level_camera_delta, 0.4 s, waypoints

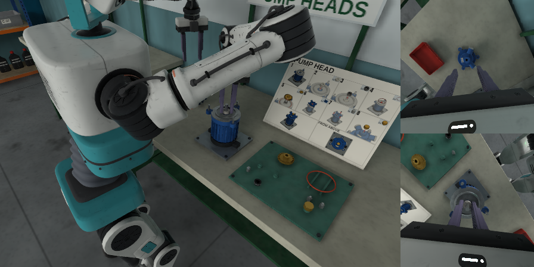R 101 480 742, 0 100 0, -100 0 5, 25. L -32 409 1056, 0 100 0, 96 0 29, 60. Base. Camera 625, 1 63 78, 100 -1 0

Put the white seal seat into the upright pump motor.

R500506500501514500475 L500500500 B500500500
